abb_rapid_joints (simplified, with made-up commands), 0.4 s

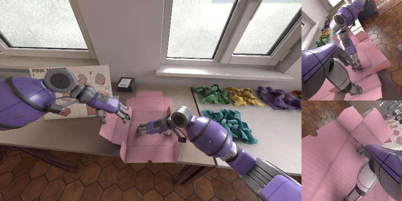R joints 56 30 -48 105 60 -67 -44, 442 -15 796, 18 2 -98, 1 100 2, 96, tips 15 -37 105, 21 130 107, 4 131 108, -13 131 105. L joints 82 61 -54 115 100 -72 -39, 423 156 953, 0 0 -100, -7 100 0, 69, tips 15 -7 125, 21 -92 126, 4 -89 125, -13 -90 122. Torso joints 421. Base. Head 0 43. Camera 171 0 1307, 73 0 -68, 0 -100 0
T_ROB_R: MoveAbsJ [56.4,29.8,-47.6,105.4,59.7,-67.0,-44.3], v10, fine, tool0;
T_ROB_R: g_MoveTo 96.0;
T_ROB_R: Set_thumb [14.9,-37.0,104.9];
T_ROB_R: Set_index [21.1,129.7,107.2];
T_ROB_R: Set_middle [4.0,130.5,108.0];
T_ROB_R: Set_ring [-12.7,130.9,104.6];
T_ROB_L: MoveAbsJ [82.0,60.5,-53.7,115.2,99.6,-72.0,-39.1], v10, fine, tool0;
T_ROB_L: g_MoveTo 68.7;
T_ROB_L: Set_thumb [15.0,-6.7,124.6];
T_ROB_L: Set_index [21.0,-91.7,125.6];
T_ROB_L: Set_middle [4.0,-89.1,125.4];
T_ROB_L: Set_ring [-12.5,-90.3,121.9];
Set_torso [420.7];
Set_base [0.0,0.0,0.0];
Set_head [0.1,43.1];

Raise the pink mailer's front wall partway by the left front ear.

T_ROB_R: MoveAbsJ [56.6,29.3,-48.7,104.1,58.2,-67.7,-43.9], v20, fine, tool0;
T_ROB_R: Set_thumb [16.1,-32.1,108.4];
T_ROB_R: Set_index [22.1,126.5,109.5];
T_ROB_R: Set_middle [5.9,120.2,113.9];
T_ROB_R: Set_ring [-12.6,130.5,104.7];
T_ROB_L: MoveAbsJ [79.6,63.5,-53.5,122.1,98.8,-69.8,-36.1], v100, fine, tool0;
T_ROB_L: g_MoveTo 50.6;
T_ROB_L: Set_thumb [14.8,-13.6,124.7];
T_ROB_L: Set_index [21.0,-80.3,125.6];
T_ROB_L: Set_middle [4.0,-78.0,125.4];
T_ROB_L: Set_ring [-12.5,-78.9,121.9];
